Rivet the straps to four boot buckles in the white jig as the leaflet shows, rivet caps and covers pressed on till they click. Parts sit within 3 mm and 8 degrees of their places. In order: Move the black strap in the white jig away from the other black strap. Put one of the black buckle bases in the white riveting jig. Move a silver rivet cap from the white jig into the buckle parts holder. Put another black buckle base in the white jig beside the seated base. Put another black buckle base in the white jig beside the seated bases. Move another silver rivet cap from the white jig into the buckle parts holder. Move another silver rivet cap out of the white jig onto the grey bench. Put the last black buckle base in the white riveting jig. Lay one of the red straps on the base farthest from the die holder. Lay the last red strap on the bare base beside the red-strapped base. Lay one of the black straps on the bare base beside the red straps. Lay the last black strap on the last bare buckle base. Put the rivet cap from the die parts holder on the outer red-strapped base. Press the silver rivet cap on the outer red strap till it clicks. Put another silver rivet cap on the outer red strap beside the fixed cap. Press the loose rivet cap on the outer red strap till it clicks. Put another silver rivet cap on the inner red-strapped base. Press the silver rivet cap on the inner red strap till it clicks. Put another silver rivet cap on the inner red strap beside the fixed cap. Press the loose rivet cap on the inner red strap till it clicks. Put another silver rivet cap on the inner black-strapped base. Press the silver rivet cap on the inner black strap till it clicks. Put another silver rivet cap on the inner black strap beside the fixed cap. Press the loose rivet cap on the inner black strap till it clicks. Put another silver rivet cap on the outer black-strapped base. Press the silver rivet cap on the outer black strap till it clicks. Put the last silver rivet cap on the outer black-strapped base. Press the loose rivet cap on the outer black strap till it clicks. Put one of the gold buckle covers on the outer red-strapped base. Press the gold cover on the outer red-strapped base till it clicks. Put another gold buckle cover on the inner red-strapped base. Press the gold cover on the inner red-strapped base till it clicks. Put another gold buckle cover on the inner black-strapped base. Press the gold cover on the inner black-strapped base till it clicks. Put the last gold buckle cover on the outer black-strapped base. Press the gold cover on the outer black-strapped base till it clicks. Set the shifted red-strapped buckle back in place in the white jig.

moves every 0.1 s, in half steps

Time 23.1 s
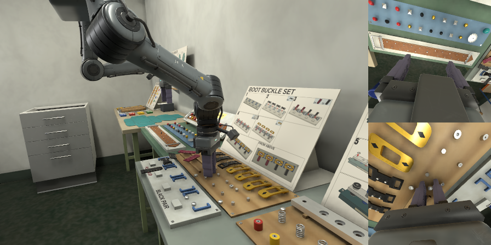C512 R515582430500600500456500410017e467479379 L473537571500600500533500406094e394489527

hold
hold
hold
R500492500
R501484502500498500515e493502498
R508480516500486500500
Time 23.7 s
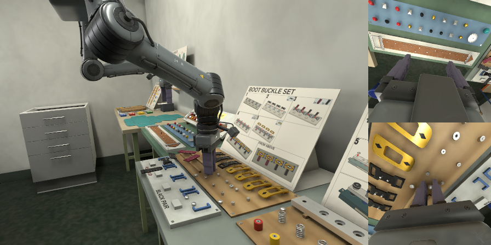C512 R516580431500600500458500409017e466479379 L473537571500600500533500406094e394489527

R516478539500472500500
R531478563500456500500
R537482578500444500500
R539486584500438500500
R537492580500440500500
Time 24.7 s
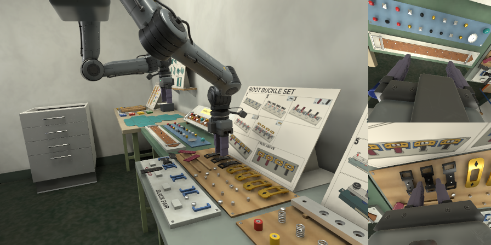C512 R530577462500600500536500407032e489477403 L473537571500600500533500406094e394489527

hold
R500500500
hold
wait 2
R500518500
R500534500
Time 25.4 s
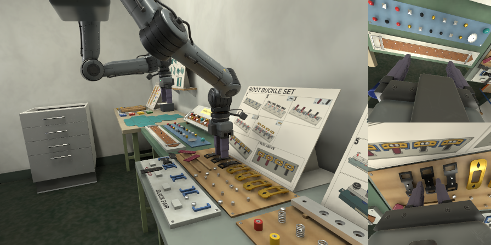C512 R530579462500600500535500406032e489477404 L473537571500600500533500406094e394489527

R501526502
R501514502
R502510499
R499508498
R498504501
hold
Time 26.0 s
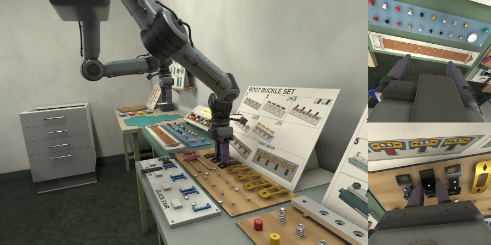C512 R530583462500600500535500406032e490477406 L473537571500600500533500406094e394489527

hold
R498498501
R500494500500500500480
R500494500
hold
hold
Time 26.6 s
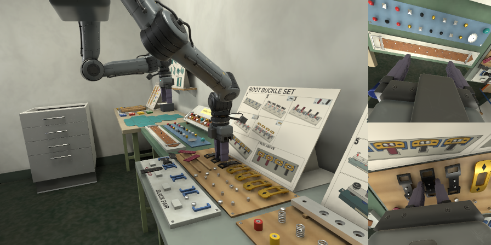C512 R530582462500600500535500406029e490477406 L473537571500600500533500406094e394489527

hold
hold
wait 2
R500494500
R497488499500502500500
R485482488500518500500e477510477
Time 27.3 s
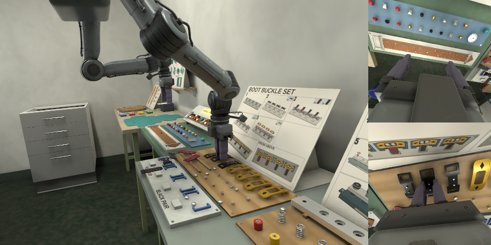C512 R530580462500600500533500406021e489477405 L473537571500600500533500406094e394489527

R465480481500534500500
R444480469500554500500
R431480463500570500500
R426484459500576500500
R426488459500576500500e403516456
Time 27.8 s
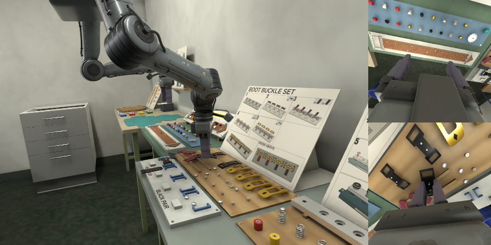C512 R513575452501600500474500403021e471482391 L473537571500600500533500406094e395489527

R428494460500576500500
R426498461500576500500
R426502459500576500500
R427506458500574500500
R436510466500564500500
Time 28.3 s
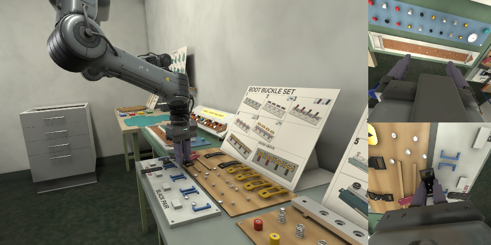C512 R492575441500600500417500445021e446482380 L473537571500600500533500406094e395489527

R447510472500554500500
R465510481500538500500
R481510488500520500500
R492506496500508500500
R497502499
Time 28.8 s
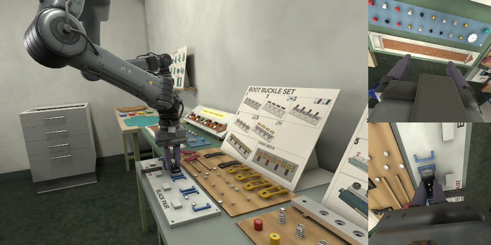C512 R486577437500600500406500467021e437480377 L473537571500600500533500406094e394489527

hold
hold
R500504500
R501508502
R501506502
R501506502
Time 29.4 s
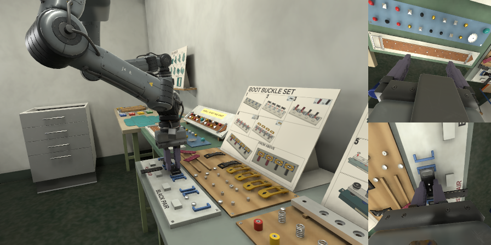C512 R486578437500600500406500467021e437480377 L473537571500600500533500406094e394489527

R500510500
R500512500
R500508500
hold
hold
R500500500
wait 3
R500500500500500500510
R500500500500500500506
hold
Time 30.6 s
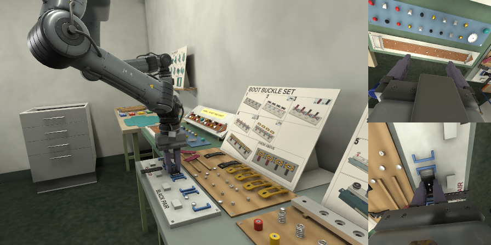C512 R486580437500600500406500467021e438480377 L473537571500600500533500406094e394489527

hold
hold
hold
hold
hold
R500492500
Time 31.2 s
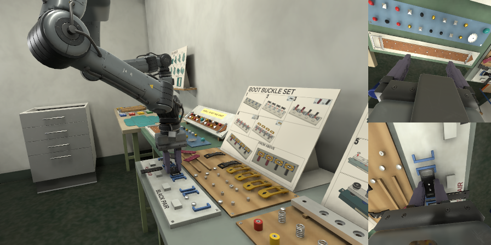C512 R485580437500600500406500467027e438480377 L473537571500600500533500406094e394489527

R503484501500498500505
R512474510500486500500
R526468525500472500500
R542478540500456500500
R550492550500442500500
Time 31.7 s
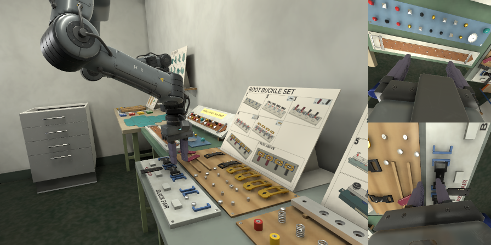C512 R492574444500600500418500443032e443482380 L473537571500600500533500406094e394489527

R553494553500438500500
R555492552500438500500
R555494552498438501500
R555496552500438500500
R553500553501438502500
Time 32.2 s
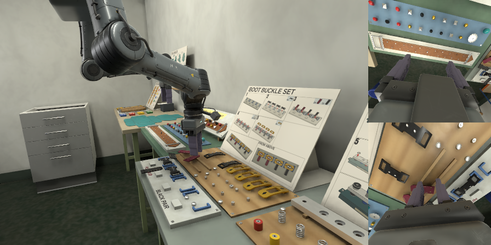C512 R508573458501600500465500406032e464484392 L473537571500600500533500406094e394489527

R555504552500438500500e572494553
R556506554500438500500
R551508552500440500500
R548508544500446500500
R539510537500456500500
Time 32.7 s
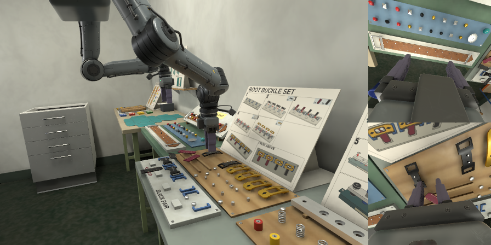C512 R522575472500600500520499402032e484481407 L473537571500600500533500406094e394489527

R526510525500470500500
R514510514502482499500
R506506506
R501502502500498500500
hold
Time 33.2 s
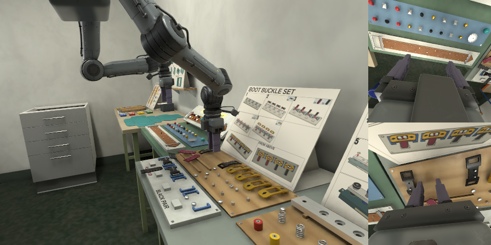C512 R525577475500600500532500405032e488479412 L473537571500600500533500406094e394489527

hold
R494494519500502500500
R486492539500504500500
R481494554501504502500
R480500552500504500500
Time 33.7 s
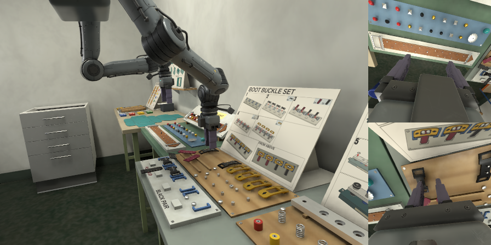C512 R522576482500600500530500405032e488479417 L473537571500600500533500406094e394489527

R486504539
R492508524500502500500
hold
hold
hold
